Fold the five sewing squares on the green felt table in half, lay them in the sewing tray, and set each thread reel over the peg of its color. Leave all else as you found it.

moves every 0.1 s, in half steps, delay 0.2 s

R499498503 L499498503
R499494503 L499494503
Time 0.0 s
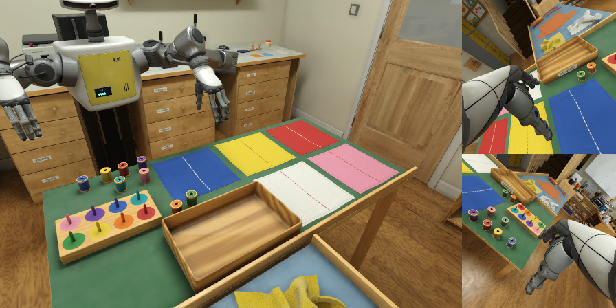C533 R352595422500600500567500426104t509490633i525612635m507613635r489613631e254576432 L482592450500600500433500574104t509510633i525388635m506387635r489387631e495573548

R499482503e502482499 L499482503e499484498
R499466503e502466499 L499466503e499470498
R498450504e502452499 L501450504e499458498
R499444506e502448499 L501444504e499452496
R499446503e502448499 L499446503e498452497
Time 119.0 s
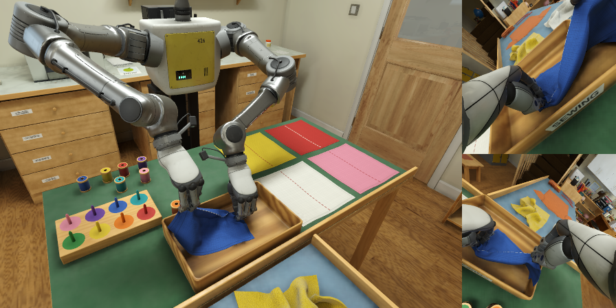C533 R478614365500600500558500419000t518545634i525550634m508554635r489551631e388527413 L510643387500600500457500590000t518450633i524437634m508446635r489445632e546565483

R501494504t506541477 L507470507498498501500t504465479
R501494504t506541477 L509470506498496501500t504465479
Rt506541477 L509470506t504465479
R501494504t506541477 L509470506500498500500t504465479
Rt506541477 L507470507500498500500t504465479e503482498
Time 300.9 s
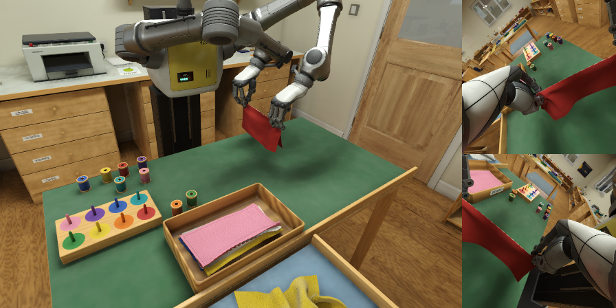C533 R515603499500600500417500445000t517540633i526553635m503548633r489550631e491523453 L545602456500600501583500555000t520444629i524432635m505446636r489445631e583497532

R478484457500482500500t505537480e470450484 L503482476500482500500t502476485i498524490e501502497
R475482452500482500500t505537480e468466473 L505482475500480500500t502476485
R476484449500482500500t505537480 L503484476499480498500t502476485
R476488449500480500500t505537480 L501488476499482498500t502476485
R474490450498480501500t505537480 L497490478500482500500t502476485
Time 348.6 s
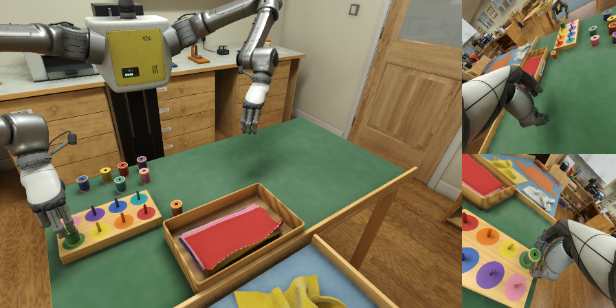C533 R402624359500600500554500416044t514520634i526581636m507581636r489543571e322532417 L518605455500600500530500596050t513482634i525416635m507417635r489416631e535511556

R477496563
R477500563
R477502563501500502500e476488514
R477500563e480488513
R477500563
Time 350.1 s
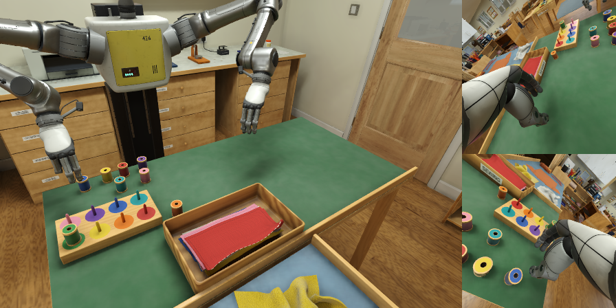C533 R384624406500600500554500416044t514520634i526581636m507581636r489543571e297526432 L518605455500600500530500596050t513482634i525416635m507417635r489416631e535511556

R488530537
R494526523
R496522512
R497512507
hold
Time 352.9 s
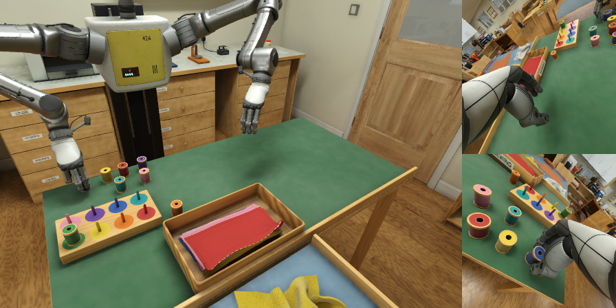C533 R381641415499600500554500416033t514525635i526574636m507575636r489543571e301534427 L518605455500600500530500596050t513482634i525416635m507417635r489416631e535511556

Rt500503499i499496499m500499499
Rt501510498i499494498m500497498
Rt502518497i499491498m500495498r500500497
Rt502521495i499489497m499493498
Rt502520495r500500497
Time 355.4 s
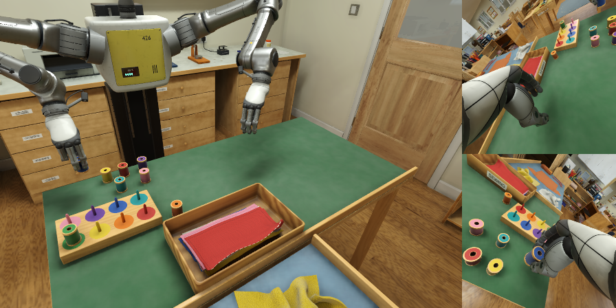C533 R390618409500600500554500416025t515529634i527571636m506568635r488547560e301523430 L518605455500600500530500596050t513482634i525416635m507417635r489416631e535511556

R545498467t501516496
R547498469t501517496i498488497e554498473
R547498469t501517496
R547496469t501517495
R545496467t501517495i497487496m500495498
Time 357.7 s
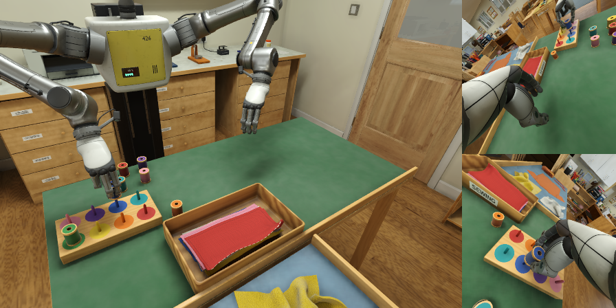C533 R420622387500600500554500416024t515529634i527571636m506568635r488547560e330528416 L518605455500600500530500596050t513482634i525416635m507417635r489416631e535511556

R498506501t500518495
R499508503t500518495e512504497
R499508503t500518495e512502497
R501508502t500518495i497486496
R499510503t500518495
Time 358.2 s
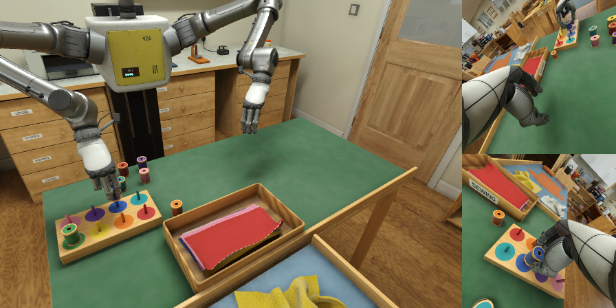C533 R420625387500600500554500416024t515529634i527571636m506568635r488547560e331528416 L518605455500600500530500596050t513482634i525416635m507417635r489416631e535511556

R499510503t500518495
R498508501t500518495
R498508501t500518495m501496499
R498508501t500518495
R499508503t500518495
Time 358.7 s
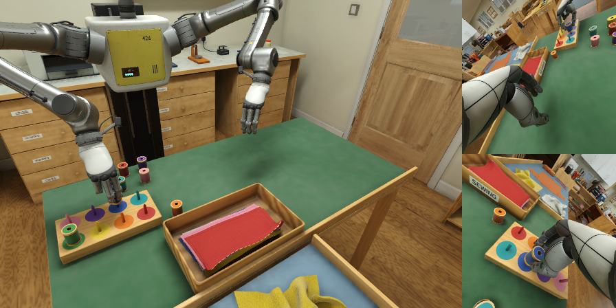C533 R420627387500600500554500416024t515529634i527571636m506568635r488547560e332530415 L518605455500600500530500596050t513482634i525416635m507417635r489416631e535511556

R499508503t500518495
R499508503t500518495
R498508501t500518495
R498508501t500518495
R498508501t500518495
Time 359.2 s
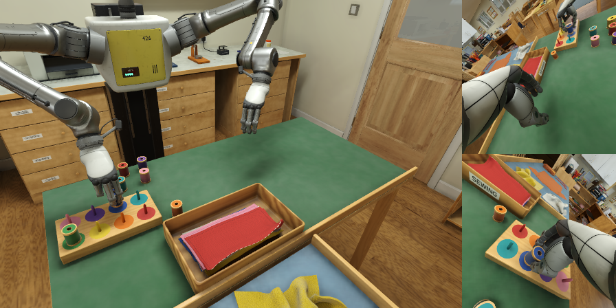C533 R420630387500600500554500416025t515529634i527571636m507568635r488547560e333531415 L518605455500600500530500596050t513482634i525416635m507417635r489416631e535511556

R499510503t500518495
R499510503t500518495
R499508503t500518495
Rt500518495
R498504501t500518495
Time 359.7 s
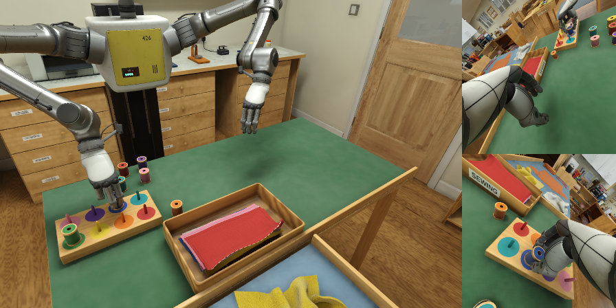C533 R420633387500600500554500416024t515529634i527571636m507568635r488547560e333533414 L518605455500600500530500596050t513482634i525416635m507417635r489416631e535511556

R498498501t500518495
Rt500518495
Rt500519495
R499500503t500519495
Rt500519495
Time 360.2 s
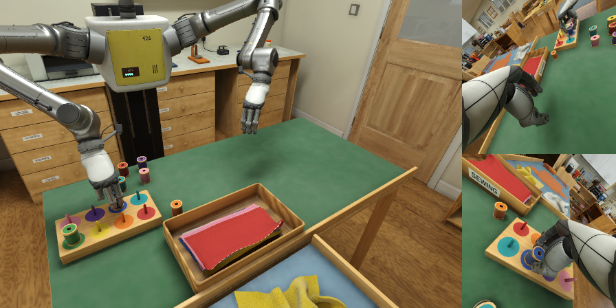C533 R420633387500600500554500416025t515528634i527570636m507568635r488547560e333533414 L518605455500600500530500596050t513482634i525416635m507417635r489416631e535511556

Rt500518495
Rt500512497i498491497m500498499
Rt500503500i499498500m500499500
Rt500499500i500501500m500501500
hold
Ri500501500m500501500
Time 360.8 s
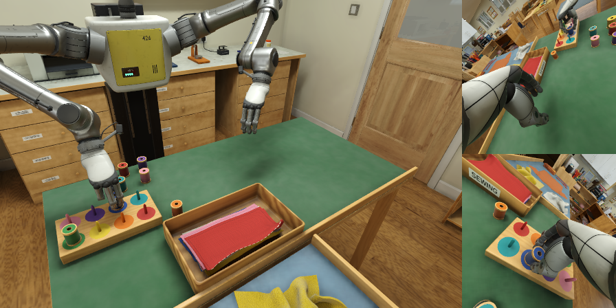C533 R420633387500600500554500416027t515527635i527571636m507568635r488547560e333533414 L518605455500600500530500596050t513482634i525416635m507417635r489416631e535511556

Rt500499500i500501500m500501500
Rt500497500i500504500m500504500
Rt499493499i500508499m500509500r500498504
Rt499493499i499508499m500510500r501497507
Rt499497500r501497507
Rr500499506
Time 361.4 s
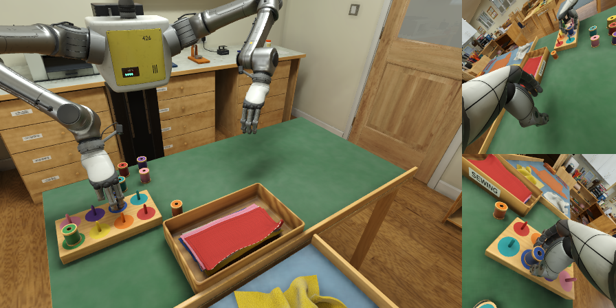C533 R420633387500600500554500416039t514522634i527578636m507576635r489546562e333533414 L518605455500600500530500596050t513482634i525416635m507417635r489416631e535511556

Rt500501500i499500500r500500504
Rt500501500i500499500r500500503
Rm499500500
hold
hold
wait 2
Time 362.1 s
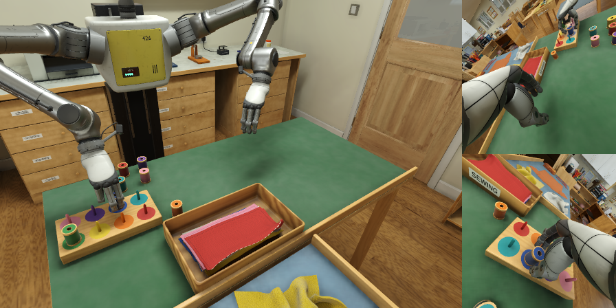C533 R420633387500600500554500416044t514521634i526580635m506580635r489543571e333533414 L518605455500600500530500596050t513482634i525416635m507417635r489416631e535511556

R498490501
R499478503
R499466506499500498500
R498458508
R498456523
R499462539
R501474552
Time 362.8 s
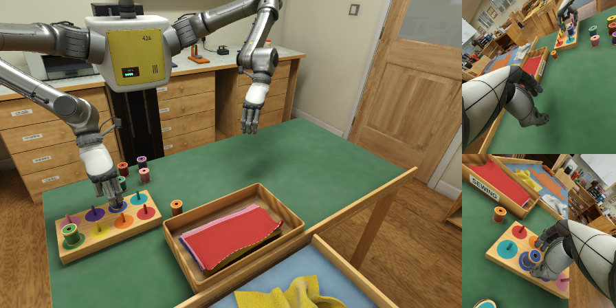C533 R420627387501600500554499416044t514521634i526580635m506580635r489543571e331530416 L518605455500600500530500596050t513482634i525416635m507417635r489416631e535511556

R501486559
R501496562
R501500562
R501500562
R499500563e519496497
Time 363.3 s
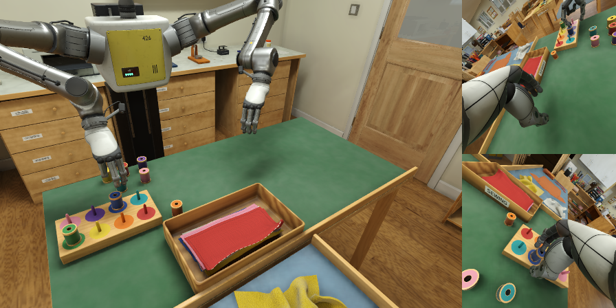C533 R420621400501600499554499416044t514521634i526580635m506580635r489543571e330527417 L518605455500600500530500596050t513482634i525416635m507417635r489416631e535511556

R499500563
R501500562
R501502562
R501502562
R501500562
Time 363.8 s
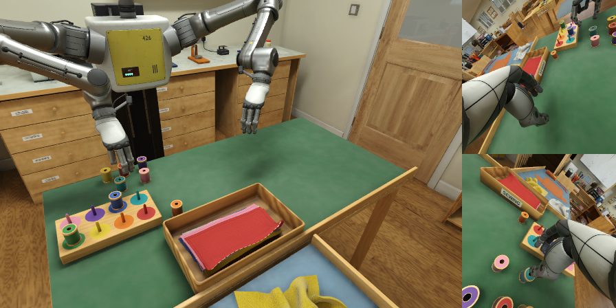C533 R420622416501600500554499416044t514521634i526580635m506580635r489543571e334526416 L518605455500600500530500596050t513482634i525416635m507417635r489416631e535511556

R501500562
R501506562
R499512560
R500518558
R501524555e556526494
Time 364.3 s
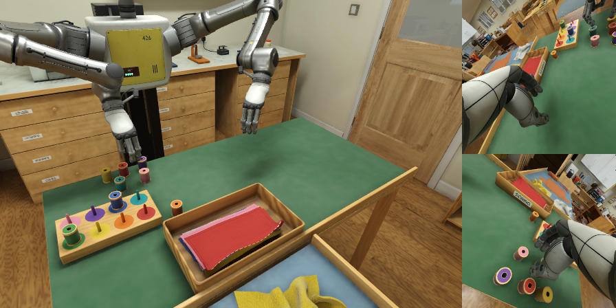C533 R420622432501600500554499416044t514521634i526580635m506580635r489543571e342528414 L518605455500600500530500596050t513482634i525416635m507417635r489416631e535511556

R499530546
R500530536
R498526523
R498520511
R498512504
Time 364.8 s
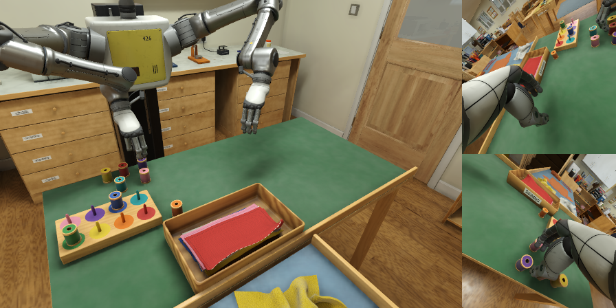C533 R421630446501600500554500416044t514521634i526580635m506580635r489543571e355537412 L519605455500600500530500596050t513482634i525416635m507417635r489416631e535511556

hold
hold
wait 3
R497500499
hold
hold
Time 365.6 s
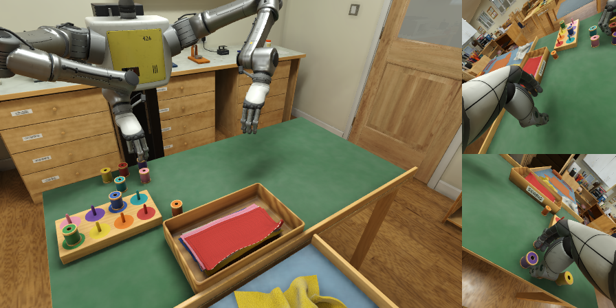C533 R421632446500600500554500416044t514521634i526580635m506580635r489543571e356539412 L519605455500600500530500596050t513482634i525416635m507417635r489416631e535511556

hold
R498502501
R498504501
R498508501
R498512501
R498516501
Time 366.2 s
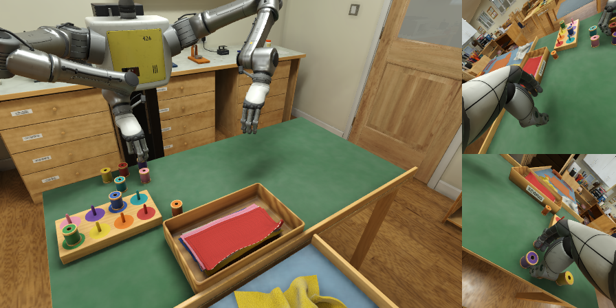C533 R421633446501600500554500416044t514521634i526580635m506580635r489543571e356539412 L519605455500600500530500596050t513482634i525416635m507417635r489416631e535511556

R498518501
R498520501
R498518501
R498516501
R498514501
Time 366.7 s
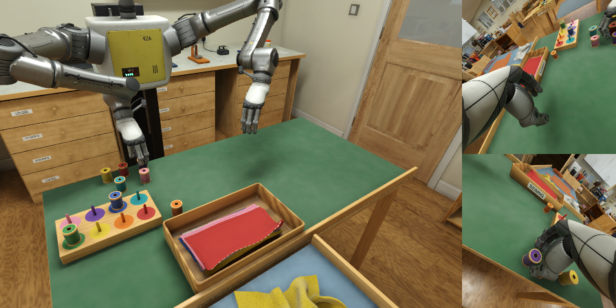C533 R421637446500600500554500416044t514521634i526580635m506580635r489543571e357543412 L519605455500600500530500596050t513482634i525416635m507417635r489416631e535511556

R498510501
R498506501
hold
hold
hold
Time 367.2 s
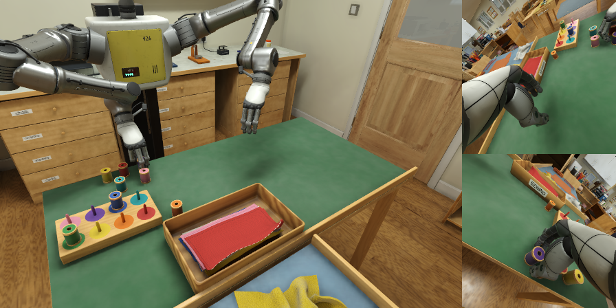C533 R421641446500600500554500416044t514521634i526580635m506580635r489543571e357546411 L519605455500600500530500596050t513482634i525416635m507417635r489416631e535511556

Rt501503500i500497500m500496500
Rt501505500i500495500m500495500
Ri500495500m500495500
Rt501504500i500495500m500495500
Rt501504500i500495500m500495500
R498500501i500495500m500495500
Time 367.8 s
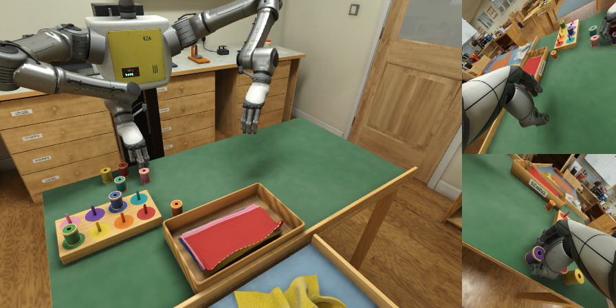C533 R421641446501600500554500416034t514525634i526575635m506575635r489543571e357546411 L519605455500600500530500596050t513482634i525416635m507417635r489416631e535511556

Rt500501500i499500500m500495500
Rt500499500m500495500
Rt500501500i500498500m501500500
Rt501508499i500495499m500499499
Rt501514497i499492498m500496497r500500497
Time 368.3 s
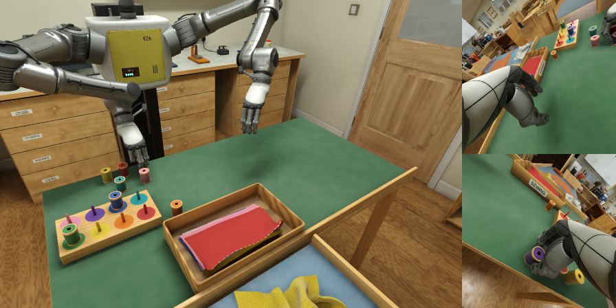C533 R421641446501600500554500416028t515526634i525573636m506568636r489543571e357546411 L519605455500600500530500596050t513482634i525416635m507417635r489416631e535511556

Rt501515496i499492498m500494497
Rt501511497m500496499r500500497
Rt501511497i499491498r500500497
Rt500511498r500500497
Rt500511498r500500497
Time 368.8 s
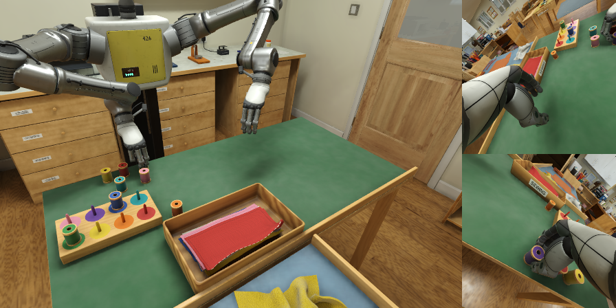C533 R421641446500600500554500416024t515529634i526572636m507567634r489544568e357546411 L519605455500600500530500596050t513482634i525416635m507417635r489416631e535511556

Rt500511498r500501497
Rt501512497r500501497
Rt501512497r500501497
R498494501t501512497r500501498
R498486501t500512497
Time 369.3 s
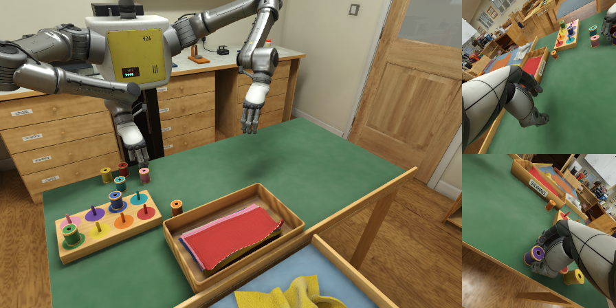C533 R421641446501600500554500416024t515529634i526572636m507566634r489545563e357546411 L519605455500600500530500596050t513482634i525416635m507417635r489416631e535511556

R498474501t500512497r500502499
R498462501t500512497
R499452498t500512497
R499444498499500503500t500512497
R497442492t500512497e483442507
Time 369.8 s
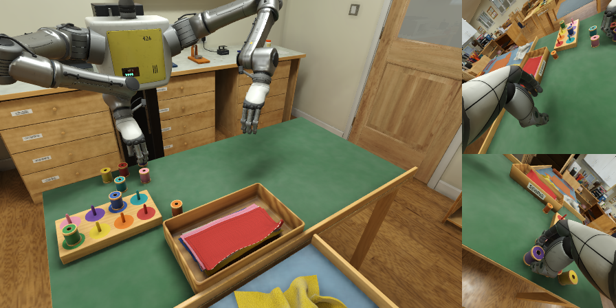C533 R421635446501600500554499416024t515529634i526572636m507566635r489547560e356542412 L519605455500600500530500596050t513482634i525416635m507417635r489416631e535511556

R495442482t500512497
R493446471t500513497i498490498m500496499
R491452465t500513497
R488462457t500513497
R486478450t500513496
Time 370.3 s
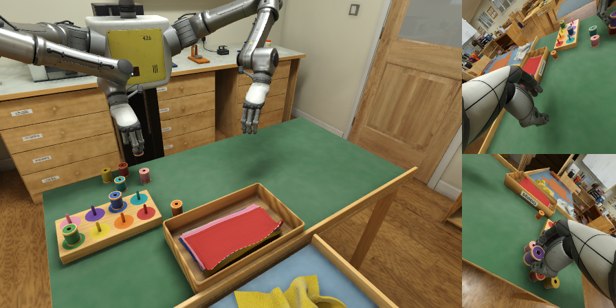C533 R420621441499600499554500416024t515529634i526572636m507566635r489547560e349529414 L519605456500600500530500596050t513482634i525416635m507417635r489416631e535511556

R487490444t500513496
R486496442t500514496i499490497
R486496442t500515496m500496498
R486498442t500516496i499489497
R486498442t501517496m500495498
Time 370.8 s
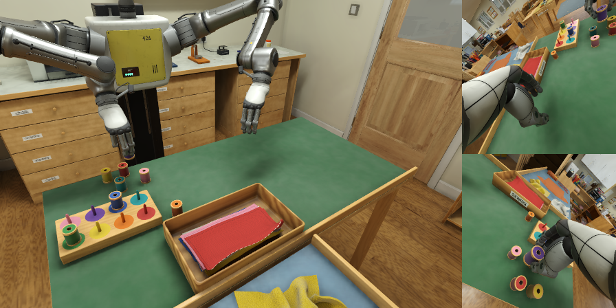C533 R417617427499600500554500416024t515529634i526572636m507566635r489547560e335524416 L518605455500600500530500596050t513482634i525416635m507417635r489416631e535511556

R486498442t500517496
R487498444t500517496
R487498444t500516495e478496507
R486498442t500516495
R487496444t501516495i498489496
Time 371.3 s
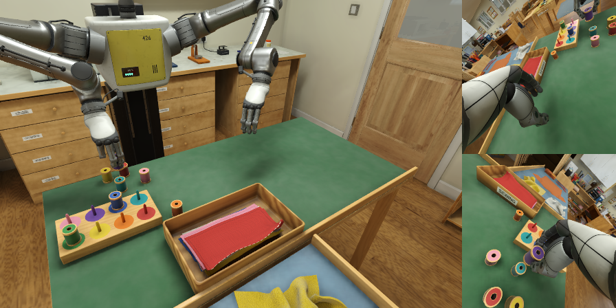C533 R413617411499600500554500416023t515529634i527571636m507566635r489547560e325524419 L518605455500600500530500596050t513482634i525416635m507417635r489416631e535511556

R486496442t500516496
R487498444t500516496
R487498444t501516496
R486498442t501517496m499496498
R486498442t501517496
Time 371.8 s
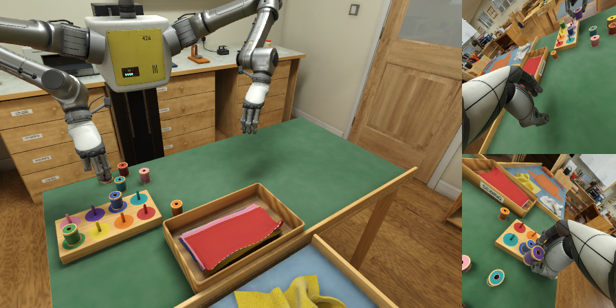C533 R410617396499600500554500416023t515529634i526571635m507566634r489547560e320524421 L518605455500600500530500596050t513482634i525416635m507417635r489416631e535511556

R487500444t501517495
R488506450t501516496
R489516459t501516496
R494522473t500516496i497488497
R496522486t500516496
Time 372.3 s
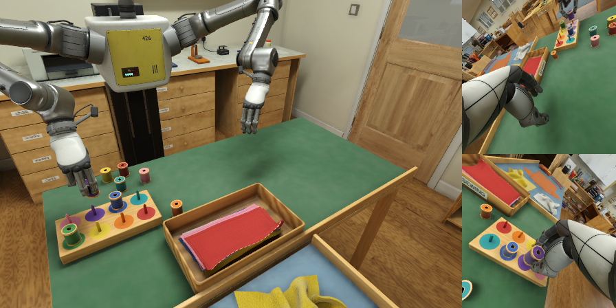C533 R406619380499600500554500416023t515529634i527572635m506565634r489547560e318526420 L518605455500600500530500596050t513482634i525416635m507417635r489416631e535511556

R499514496t500516496i498488497
Rt500516496
Rt500516496m501497499
Rt500516496
R498498501t500516496
